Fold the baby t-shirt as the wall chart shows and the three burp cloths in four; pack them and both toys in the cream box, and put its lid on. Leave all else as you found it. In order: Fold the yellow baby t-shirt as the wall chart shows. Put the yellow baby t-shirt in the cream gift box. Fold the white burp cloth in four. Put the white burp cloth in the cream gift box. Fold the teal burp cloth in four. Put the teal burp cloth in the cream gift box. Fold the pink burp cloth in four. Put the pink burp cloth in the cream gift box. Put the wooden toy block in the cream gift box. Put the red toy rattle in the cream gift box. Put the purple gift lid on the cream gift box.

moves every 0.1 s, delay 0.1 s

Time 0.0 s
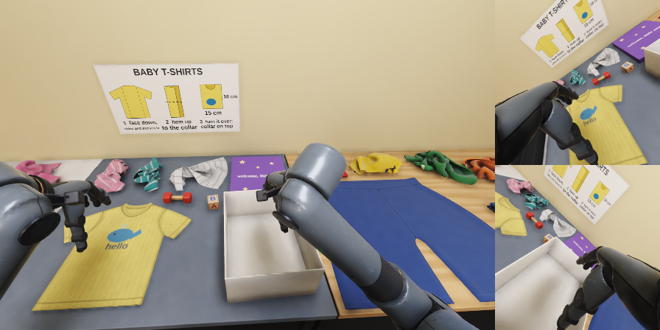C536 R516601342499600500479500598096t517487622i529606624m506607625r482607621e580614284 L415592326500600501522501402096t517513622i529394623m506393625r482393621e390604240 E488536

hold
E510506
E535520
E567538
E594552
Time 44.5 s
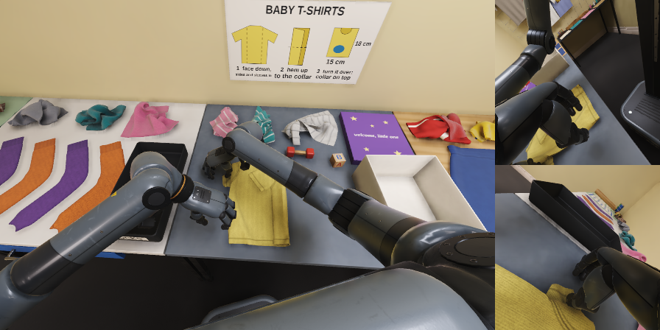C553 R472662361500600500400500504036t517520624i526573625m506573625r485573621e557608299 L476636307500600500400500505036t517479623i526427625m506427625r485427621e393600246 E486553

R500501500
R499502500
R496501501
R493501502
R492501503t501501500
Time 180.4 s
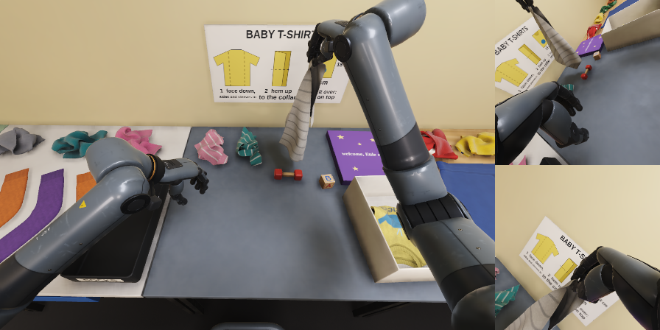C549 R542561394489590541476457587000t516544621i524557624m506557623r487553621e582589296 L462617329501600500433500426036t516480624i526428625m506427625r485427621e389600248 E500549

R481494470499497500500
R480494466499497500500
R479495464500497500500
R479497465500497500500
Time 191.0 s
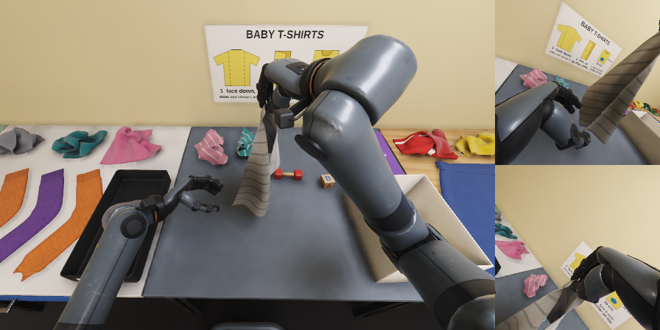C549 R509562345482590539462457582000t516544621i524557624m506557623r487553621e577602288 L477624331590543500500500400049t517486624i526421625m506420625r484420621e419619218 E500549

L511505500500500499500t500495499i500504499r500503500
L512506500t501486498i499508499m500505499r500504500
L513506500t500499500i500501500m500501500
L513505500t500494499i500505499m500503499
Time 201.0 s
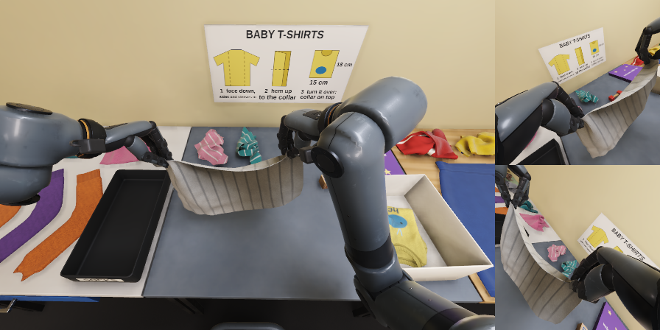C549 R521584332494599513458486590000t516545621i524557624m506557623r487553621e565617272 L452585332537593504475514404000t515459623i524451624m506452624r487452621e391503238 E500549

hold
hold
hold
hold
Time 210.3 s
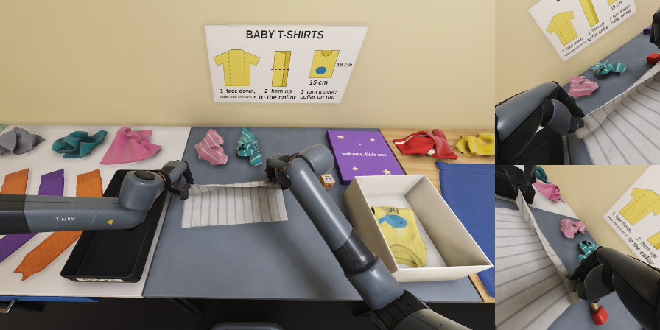C549 R521645360497600504447495584000t516545621i524556624m506557623r487553621e571620260 L450640355512597521495522403000t516459623i524451625m506453624r487452621e380554275 E500549

R501506488i499482492m500492497 L501508485503498502500
R501506488500498500500r500499500 L502508485503497502500
R501506488500497500500 L502509486504497502500
R501507488499497500500t505525487 L501509486504497502500
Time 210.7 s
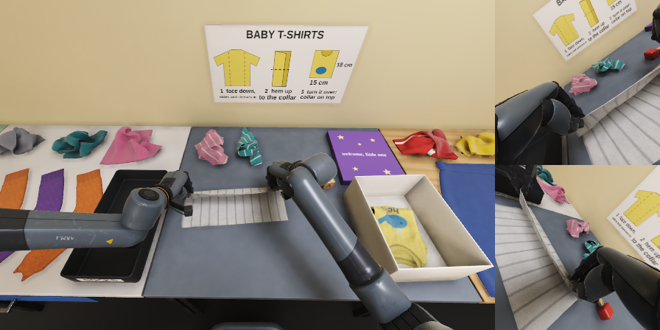C549 R522648355497600505444494582000t516544621i524556624m506557623r487553621e573621255 L450643348508596527498527404000t516459623i524451625m506453624r487452621e380557273 E500549

R501507490500497500500 L501509486503497502500
R501507490500498500500 L501510487502497501500e502509501
R501508490499499500500 L501510488502498501500e502507502
R501509491499499500500 L501511489502498502500
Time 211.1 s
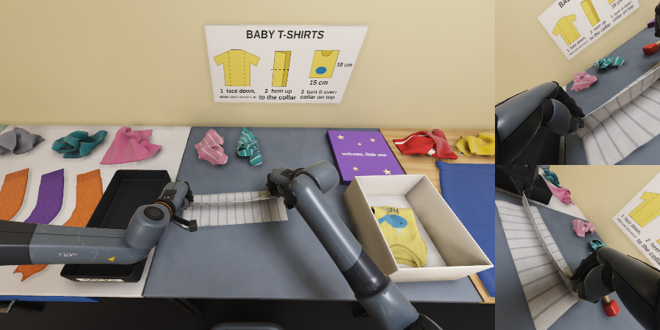C549 R522651350497600504441495580000t516544621i524556624m506557623r487552621e574622251 L450647343505595531501531405000t516459623i524451625m506453624r487452621e380562272 E500549

R501509491500498500500 L501512489502497502500
R501509492500498500500 L501512489502497501500
R501510492 L500513489502498501500
R501511492499499499500 L501513490502498502500
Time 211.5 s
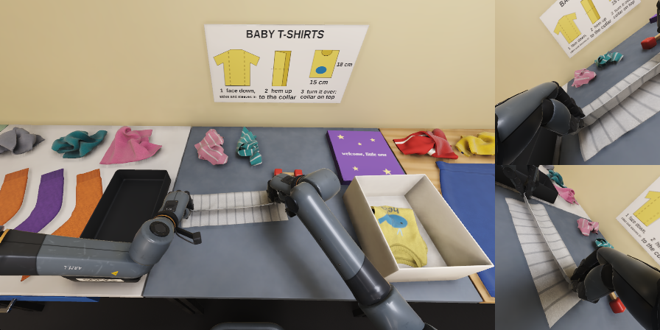C549 R523655347497600504439495579000t516545621i524556624m506557623r487552621e576622247 L451652338501594535504534406000t516459623i524451625m506453624r487452621e381566273 E500549

R500510493499498499500 L500513492502497502500
R500509494 L501511493
R501506496500499500500 L501509495501499501500
R501504497 L500505497501499501500
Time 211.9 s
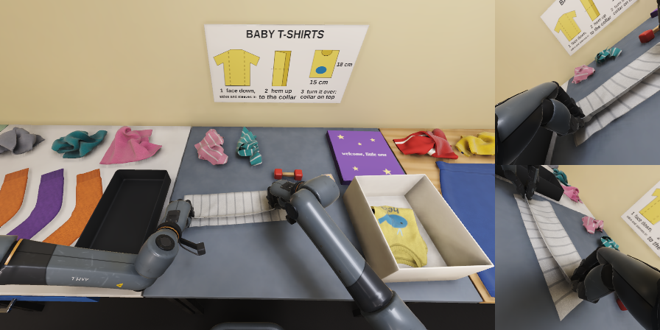C549 R523659344498600503437497578000t516545621i524556624m506557623r487552621e576622245 L451658335498593537506537407000t516459623i524451625m506453624r487452621e382571273 E500549

R500502499 L500503498
hold
hold
hold
hold
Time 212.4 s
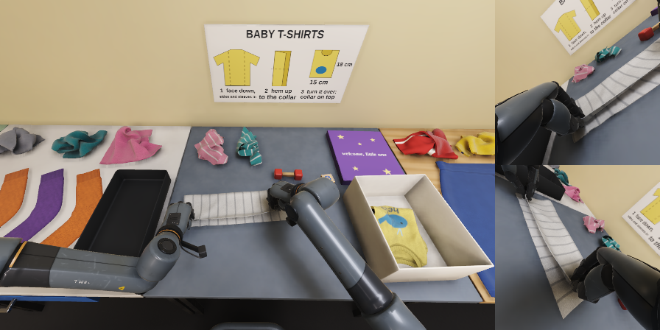C549 R523660343498600503437496578000t516545621i524556624m506557623r487552621e577622244 L451659334498593537506537407000t516459623i524451625m506453624r487452621e383573273 E500549

R500501500
R500503500
R500504500
R500503499
R501502498t504517492i499487495m500495498r500502500 Lt504476489i499513494m500505496r500498500
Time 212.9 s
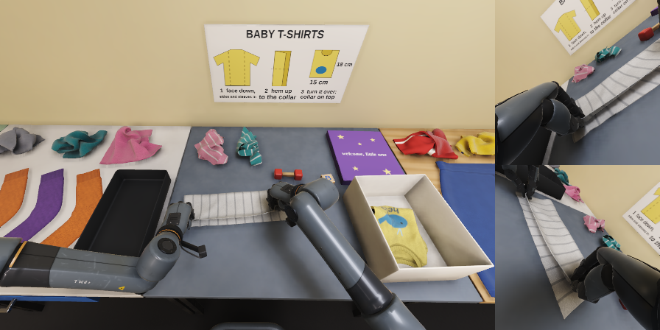C549 R523661343498600503437496578000t516545621i524556624m506557623r487552621e576622244 L451659334498593537506537407000t516459623i524451625m506453624r487452621e383573273 E500549

R502501498t502502499i500496499m500499500r500505500 Lt502489497i500502499m500499499r500496500
R502501498t501488502i500505500m500504501r499508500 Lt501505500i501492500m500489501r499490500
R502501497t501489502i500504500m500502501r499506500 Lt501502501i500497500m500494501r500496500
R502501497t501484502i501509500m500508501r499508500 Lt501509500i501492499m500491499r499493500
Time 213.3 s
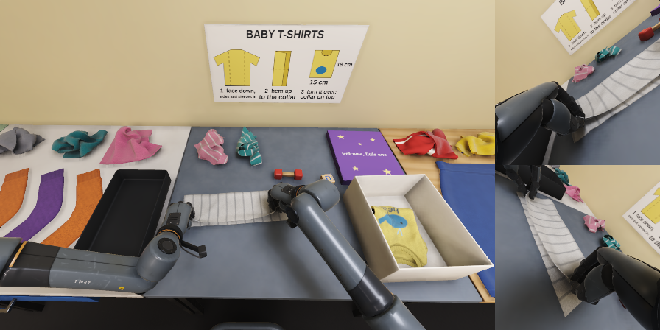C549 R523661343498600503437496578004t516538622i525558624m506559624r486559621e577622243 L451659334497593537506537407000t516460623i524445625m506446625r487446621e383573273 E500549

R502500498t500494501i500504501m500505501r500503500 Lt501505500i500496499m500497499r500498500
R502501498t500492501i501506501m500510501r499506500 L500499498t500508500i501493500m500493500r499493500
R502501498i500503500m500506500r500503500 L500499496t500509500i501491500m500491500r499491500
R503501497t500490501i501506500m500509500r499506500 L500499495m500493500r499491500
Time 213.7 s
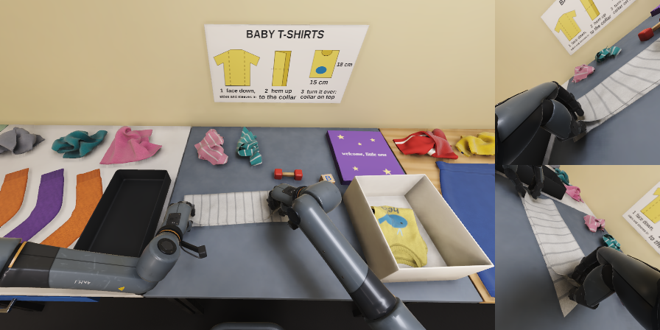C549 R524661342498600503437496578020t517530623i525565625m506567625r486565621e577622242 L451658334497593537506537407012t517468624i525439624m506439624r486440621e383573273 E500549

R503501497t500492501i500503500m500503500r500502500 L500498496
R502501497t500488500i501505500m500503500r499506500 L500498496r500498500
R502502497t500491500i500502500m500499500r500503500 L500498496
R502502497t500489499i501505500m500503500r499506500 L500498495
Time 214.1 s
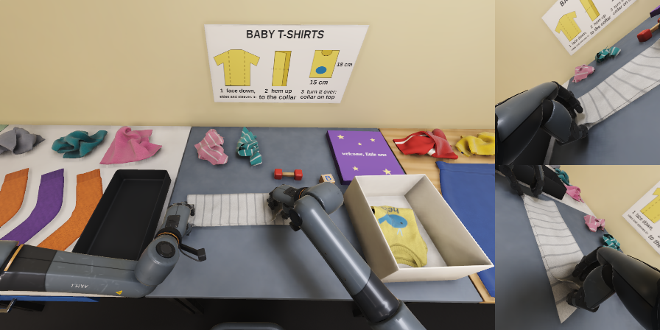C549 R525661341498600503437496578034t517521624i526570625m506572625r485571621e578622241 L451658332497593537506537407024t517473623i525433624m506433624r486433621e382573272 E500549

R502501498 L500498495e500497501
R502501499t500493500
Rt500497500
R500501500i500501500
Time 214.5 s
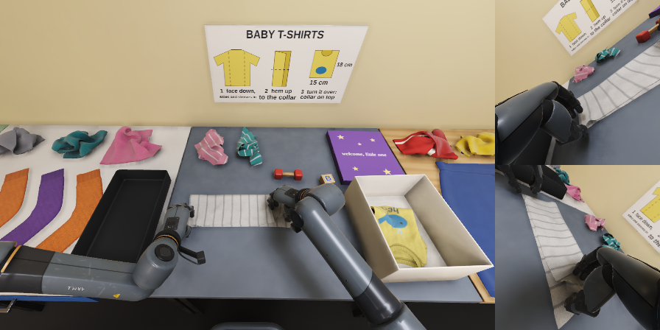C549 R526661340498600503437496578045t517513623i526574625m506575625r485575621e578622240 L451657330497593537506537407024t517473623i525433624m506433624r486433621e382572272 E500549

Rt500505501i500497500m500499500r500496500
R500500499t500513499i500494499m500497499r501493500
R500497500t501520498i499491498m500495499 L500497498
R500492500i499492498m500495499r500496500 L499492495
R499484501t500494501i501507501m500503501r499506500 L498487492
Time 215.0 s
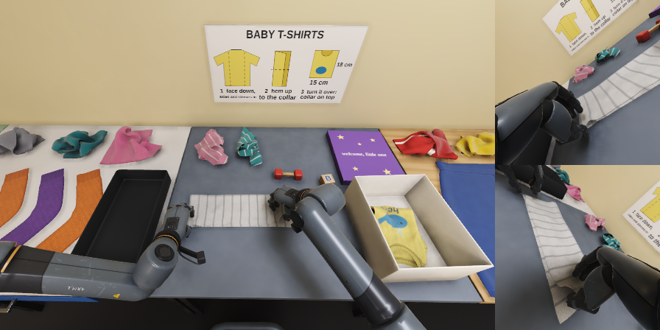C549 R526661340498600503437497578029t517525622i525568624m506572624r485569621e579622240 L451657330497593537506537407024t517473623i525433624m506433624r486433621e382572271 E500549

R499480500m500505501 L498483490
R500482500500499500500 L498485492
hold
R500498500500499500500 L500498500
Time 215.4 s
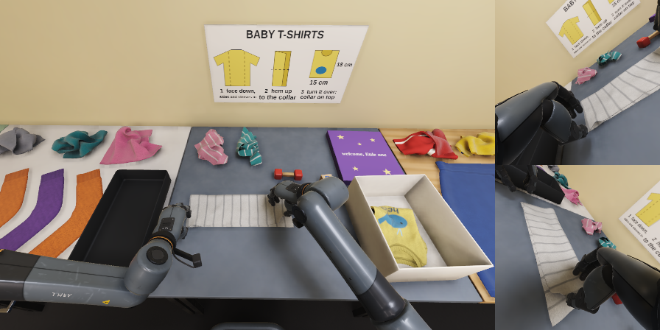C549 R526654340498600503437496577038t517520623i526575625m506575625r485575621e580622241 L450651327497593537506537407024t517473623i525433624m506433624r486433621e379568269 E500549

hold
R500500500i500499500 L500500500t500501500m500499500r500499500
R498499500500499500500 L499499499500501500500
R496497501500497500500i500499500 L498496498499502500500i500499500m500499500
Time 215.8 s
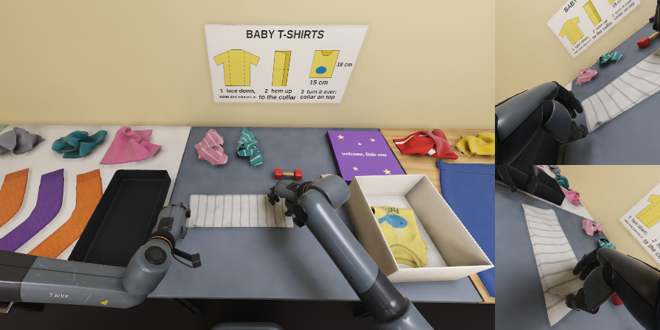C549 R526653340498600503436496577040t517519623i526575625m506575625r485575621e580622241 L450650326497593537506537407024t517473623i525433624m506433624r486432621e379568268 E500549

R492495502500494500500i500501500 L495492498498504500500
R489494503500492499500 L493489498497506500500t500501500m500499500r500499500
R486492503499489499500 L492486497496507501500
R483490504499488500500t500499500m500501500r500501500 L491483496496508501500t500502500i500499500m500499500r500499500
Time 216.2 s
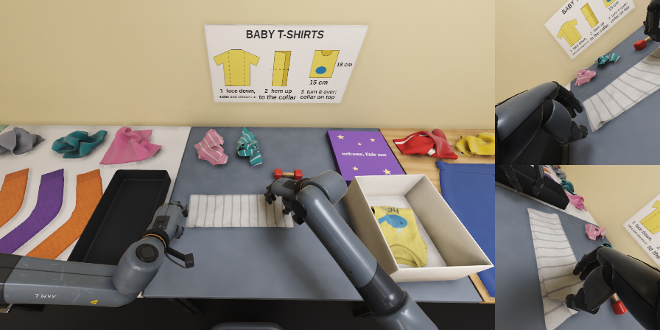C549 R522651341498600503429497570040t517519623i526575625m506575625r485575621e580621248 L448647325500594534500534406026t517474623i525432624m506432624r485431621e376559264 E500549

R482490504499487500500 L490482496496509500500t500501500
R482490504500487500500i500501500m500501500 L490482496496509500500t500501500m500499500r500499500
R483490504500487499500 L490482496496509500500t500501500
R483489505500486499500t500499500m500501500r500501500 L490483496495509501500i500499500m500498500r500499500
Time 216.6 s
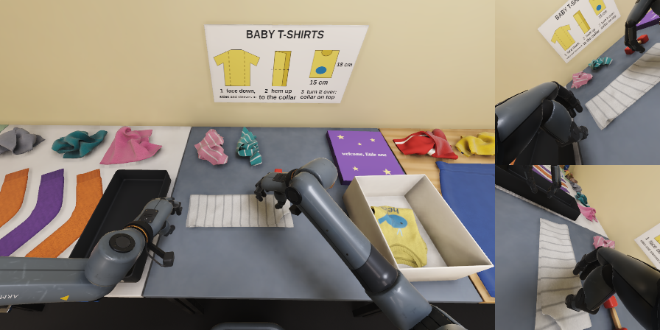C549 R515647342499600501418498557041t517518623i526576625m506576625r485576621e580619255 L444640323502596529489529405028t517475623i526431624m506431624r485430621e373550257 E500549

R483489505499486500500 L490483496495509501500t500501500
R482490504499487500500t500499500 L490483497495509500500t500501500i500499500r500499500
R483491503500488500500 L491484497496508500500
R485492503500489500500 L492485497497507500500
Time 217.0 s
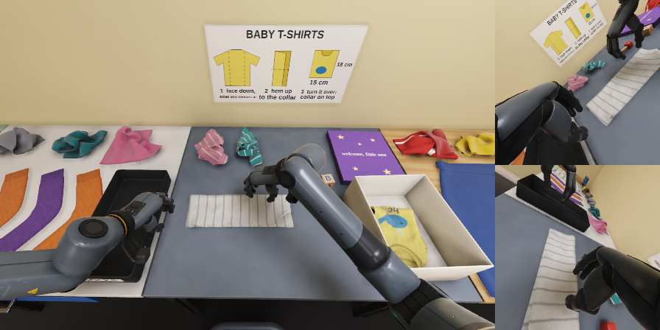C549 R507643344499600500408499539043t517517623i526576625m506577625r485577621e579616265 L440633321505598521475522406030t517476623i526430624m506429624r485429621e373538247 E500549

R489493503499492500500 L494489497497506500500
R492495502500494500500 L496492498498504500500
R496497501500497500500 L498495499499502500500
L499498500
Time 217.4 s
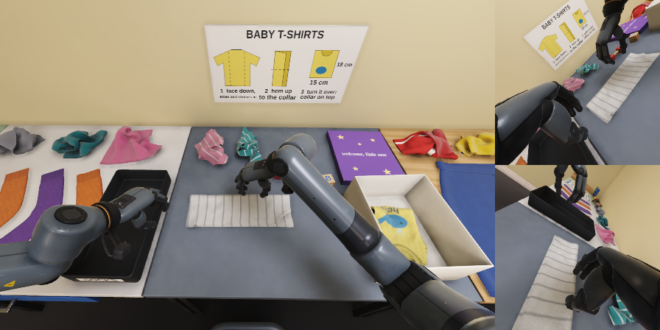C549 R502640345500600500404500527043t517517623i526576625m506577625r485577621e577614272 L437628320506598517467518407031t517477623i526430624m506429624r485429621e374532240 E500549

R500499500500500500500
R500500500
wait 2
R497502500500499500500i500501500
R493505500500497500500
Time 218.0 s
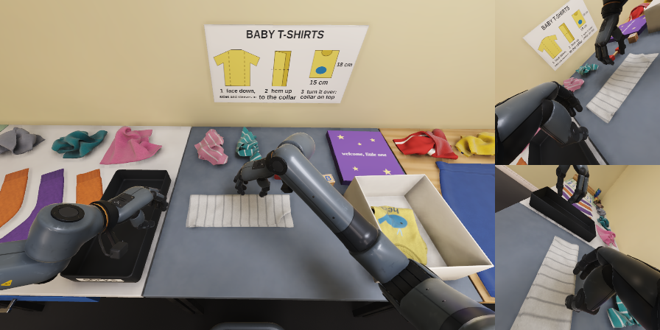C549 R502640345500600500403500526043t517517623i526576625m506577625r485577621e576614272 L437627320506598516467518407031t517477623i526430624m506429624r485429621e374532240 E500549

R489508499500495500500
R486510498500493500500t500499500m500501500r500501500
R485513499500492500500
R485516499500491499500t500499500i500501500
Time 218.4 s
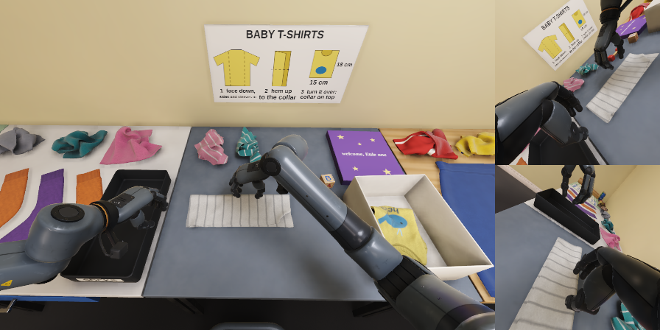C549 R497643345500600500402500519044t517517623i526577625m506577625r485577621e574613274 L437627320506598516467518407031t517477623i526430624m506429624r485429621e374532240 E500549

R488517499500491499500
R490518499500491500500
R494519500500493500500
R497519500500495500500
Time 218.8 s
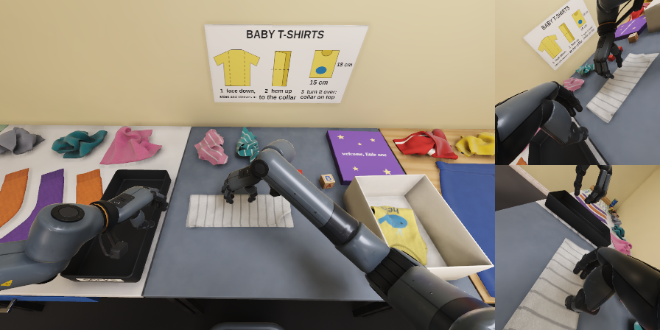C549 R492651344501600500400501504045t517516623i526578625m506578625r485578621e570612278 L437627320506598516467518407031t517477623i526430624m506429624r485429621e374532240 E500549

R499518500
R500516499500499500500
R500513499500499500500
R500509500
